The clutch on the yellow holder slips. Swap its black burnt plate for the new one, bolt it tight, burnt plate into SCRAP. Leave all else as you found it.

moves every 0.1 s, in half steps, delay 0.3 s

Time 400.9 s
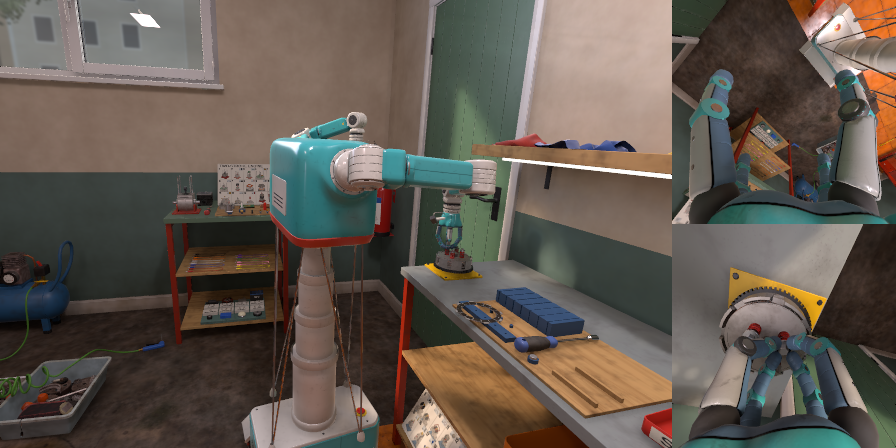C514 R609596560500600500533500594011t500487623i513500624m500512624r488500624e600526490 L526538645501600500537499407126t500573623i573500623m500427623r427500623e465508679

R498502499500610500500t500507496i490500495m500491495r510500495
R498502501500610500500t500508496i489500494m500489494r511500494
R498502501500610500500i488500494m500488494r512500494
R498502501500608500500t500509496i486500493m500487493r514500493
R498502501501610502500t500510495i485500492m500486492r515500492e500498500
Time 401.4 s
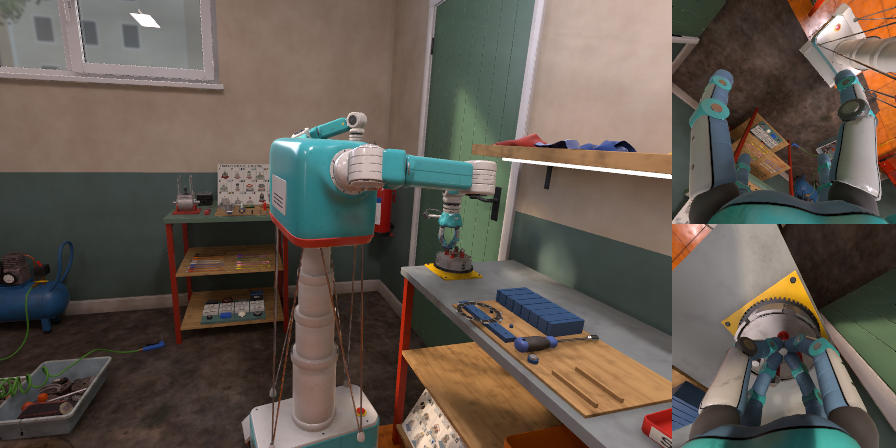C514 R609596560500600500597500524008t500489623i511500622m500510622r489500623e600527490 L525538645501600500537499407126t500573623i573500623m500427623r427500623e465508679

R498502501501610502500t500511494i484500491m500485491r516500491
R498502501500610500500t500512493i483500490m500483490r517500489
R498502501500610500500i482500489m500482489r519500489
R498502501500610500500t500513492i481500488m500481488r520500487
R499502502500610500500t500514492i480500487m500480487r521500487
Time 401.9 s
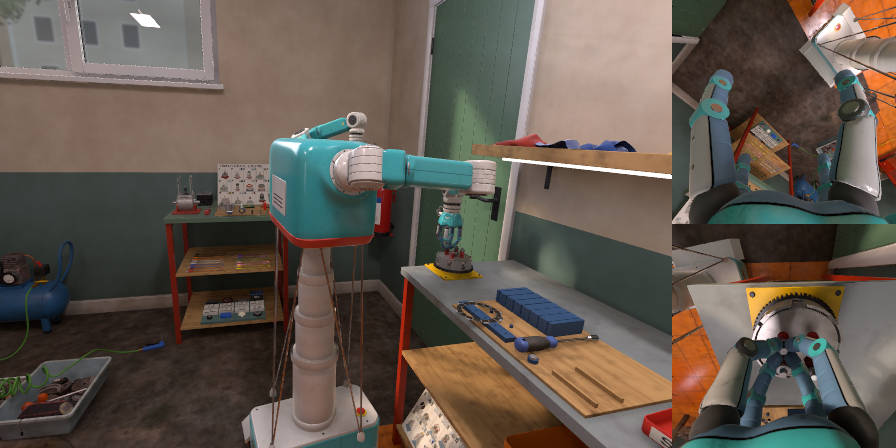C514 R609596559500600500571500429007t500489623i511500623m500510622r489500623e600527490 L525538645501600500537499407126t500573623i573500623m500427623r427500623e465508679

R499502502500610500500t500513492r520500487
R499502502502610499500m500481488
R499502502502610499500
R501500502500610500500
R501500502500610500500
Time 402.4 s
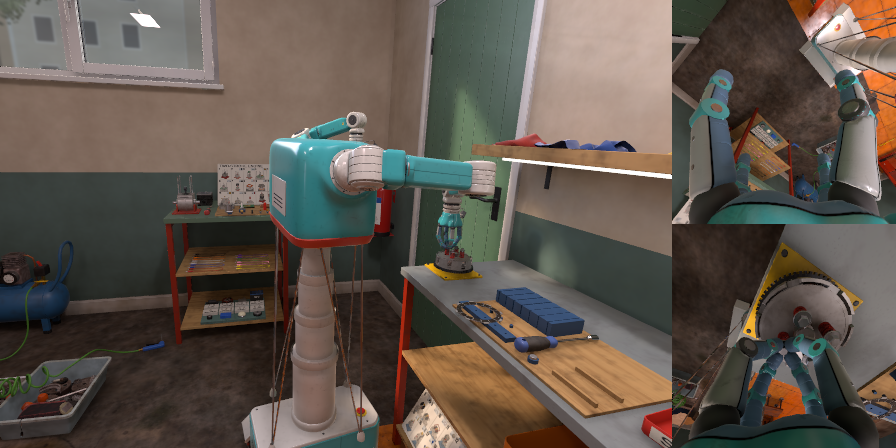C514 R609596559500600499465499406007t500489622i511500623m500510622r489500623e600527490 L525538645501600500537499407126t500573623i573500623m500427623r427500623e465508679

R501500502502610499500
R500500500502610499500
R500500500502610499500
R501500502500610500500
R501500502500610500500
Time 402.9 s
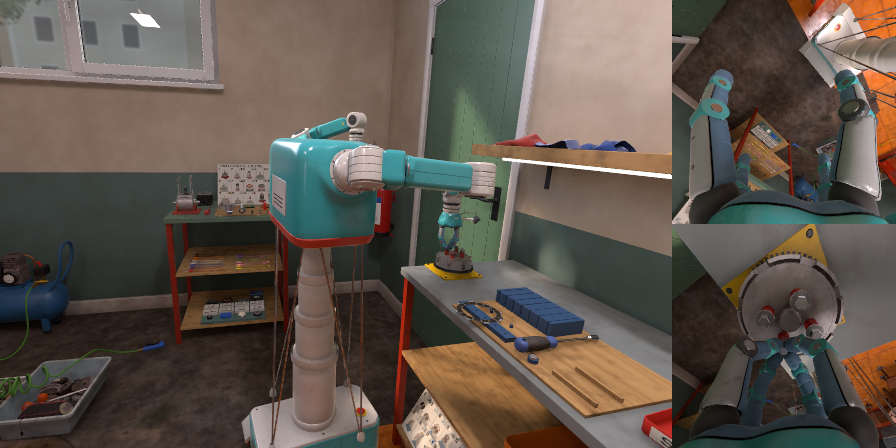C514 R609596559499600500404499472007t500489622i511500623m500510622r489500623e600528490 L525538645501600500537499407126t500573623i573500623m500427623r427500623e465508679

R500500500500610500500
R500500500500608500500
R500500500500610500500
R500500500499602498500
R499500498499562498500
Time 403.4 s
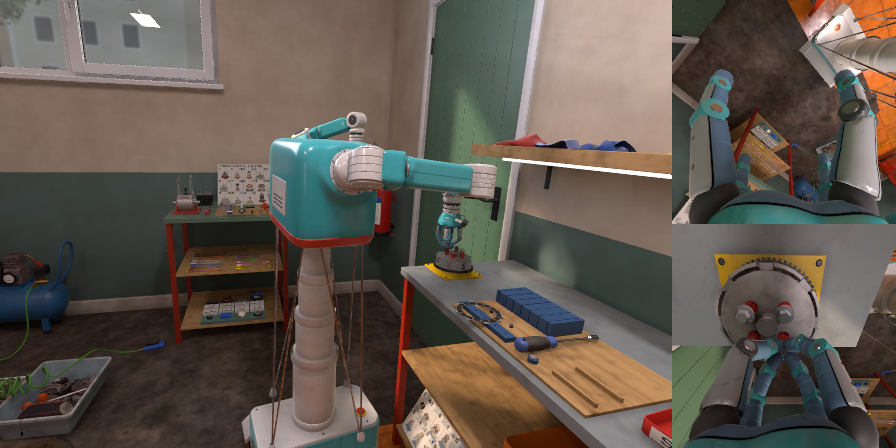C514 R609596560499600500427499569007t500489622i511500623m500510622r489500623e600529489 L525538645501600500537499407126t500573623i573500623m500427623r427500623e465508679

R499500498500522500500
hold
hold
R500498500t500512493i482500489m500483489r518500489
R499496498t500505496i490500494m500491494r510500494
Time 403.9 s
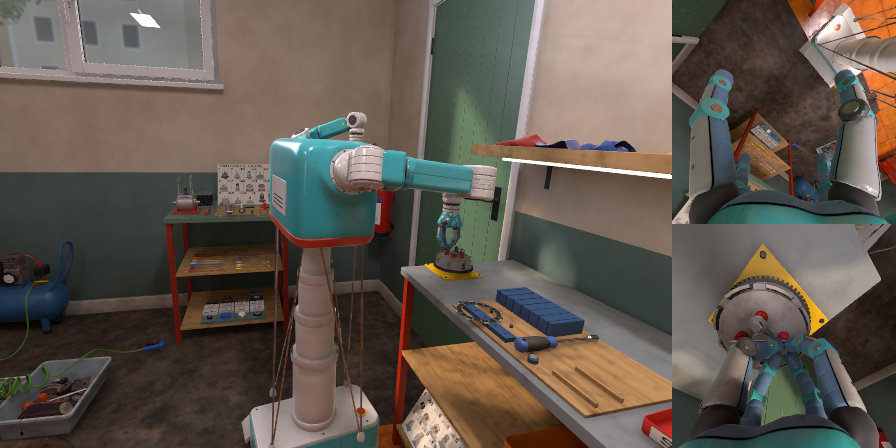C514 R609596560500600500478500598007t500489622i511500623m500510622r489500623e600530489 L526538646501600500537499407126t500573623i573500623m500427623r427500623e465508679

R499494498t500499500i500500499m500501499r500500499
R500492500500492500500t500496501i504500501m500505501r496500501
R498492501500454500500i504500501m500505501r495500501
R498496501500414500500t500497501i504500501m500505501r496500501
R498498499500396500500t500499500i502500500m500502500r498500500
R498498499500392500500
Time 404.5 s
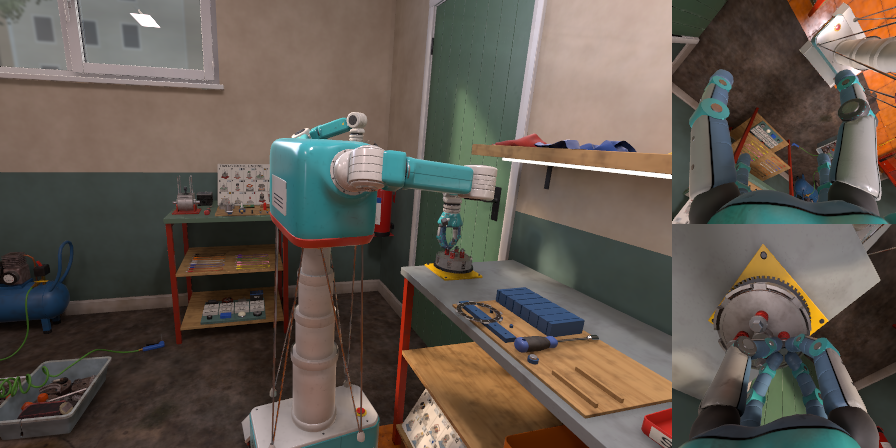C514 R609596560500600500471500596012t500487623i512500623m500512622r488500623e600529489 L526538646501600500537499407126t500573623i573500623m500427623r427500623e465508679

R499498498500390500500
R500498500500390500500
R498496501502392499500
R498496499502392499500
R499498498500392500500
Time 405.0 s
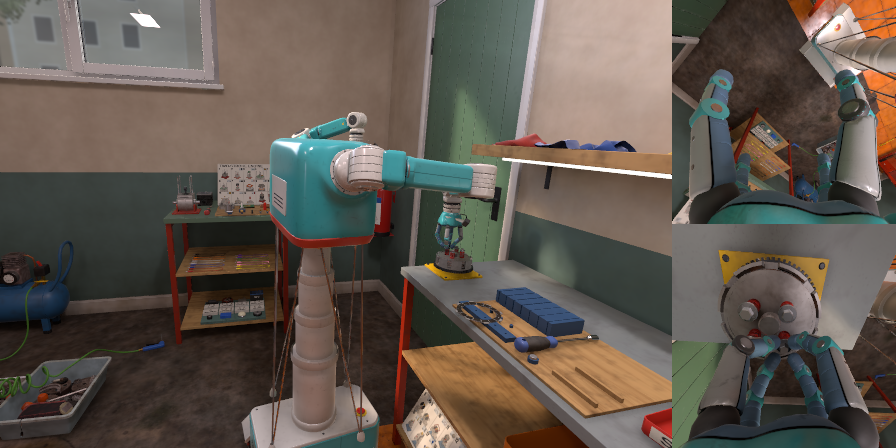C514 R609596560499600500404499528016t500485623i515500623m500515623r485500623e600528490 L526538646501600500537499407126t500573623i573500623m500427623r427500623e465508679

R500498500499392498500
R498496501499390498500
R498496499500390500500
R498498499501392502500
R500498500500392500500
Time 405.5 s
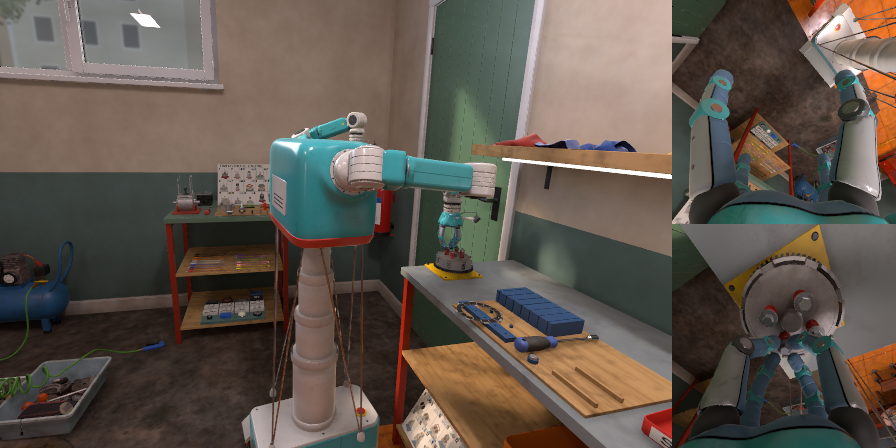C514 R609596560500600500427500432016t500485623i515500623m500515623r485500623e600528490 L526538646501600500537499407126t500573623i573500623m500427623r427500623e465508679

R500498500502392499500
R498496501502392499500
R498498499500392500500
R498498499500390500500
R499498498500392500500
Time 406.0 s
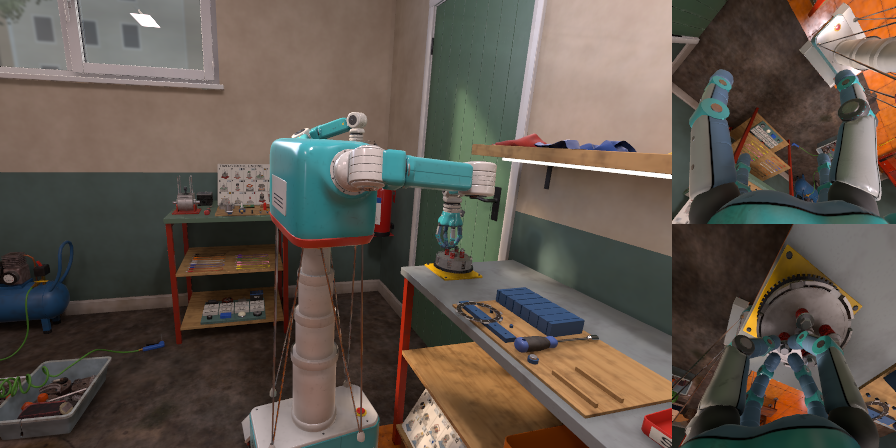C514 R609596560500600500521500402016t500485623i515500623m500515623r485500623e600527490 L526538646501600500537499407126t500573623i573500623m500427623r427500623e465508679

R500496500500392500500
R498496501500392500500
R498498499500392500500
R499498498500390500500
R499498498500392500500
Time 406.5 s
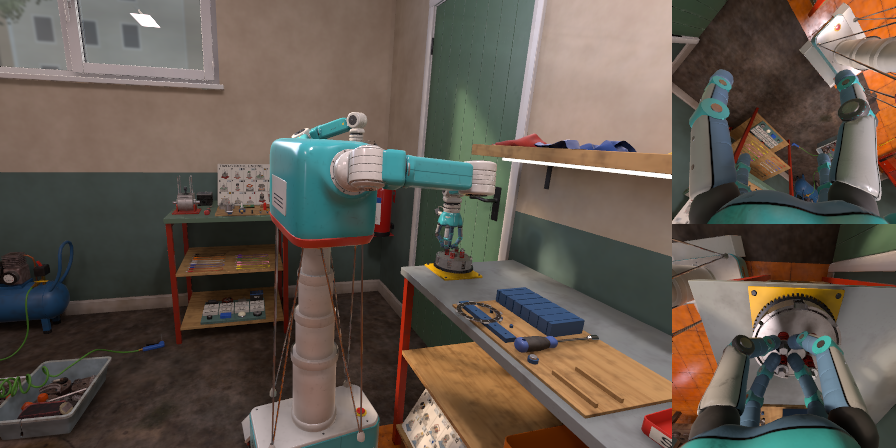C514 R609596560500600500595500469016t500485623i515500623m500515623r485500623e600527490 L526538645501600500537499407126t500573623i573500623m500427623r427500623e465508679

R498496501500392500500
R498496501500390500500
R498498501500392500500
R499498498500400500500
R499496498500438500500
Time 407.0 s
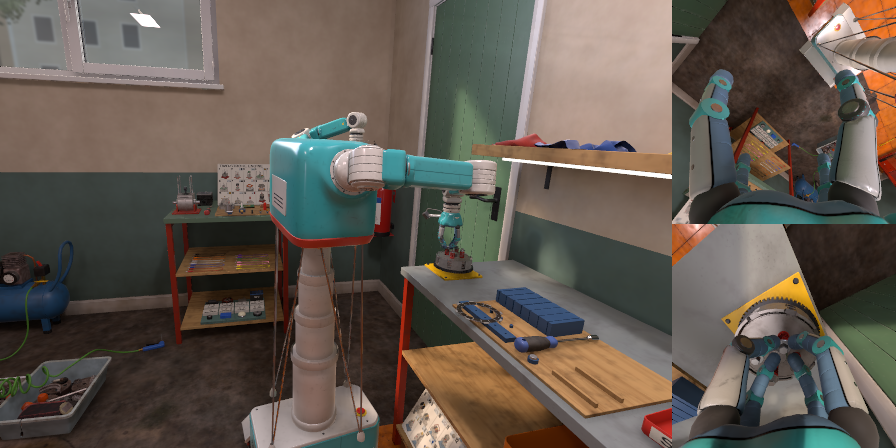C514 R609596560500600500575500566016t500485623i515500623m500515623r485500623e600526490 L526538646501600500537499407126t500573623i573500623m500427623r427500623e465508679

R498496501500478500500
R498498501
hold
Rt500504500i496500500m500497500r504500500
R499502498m500496500
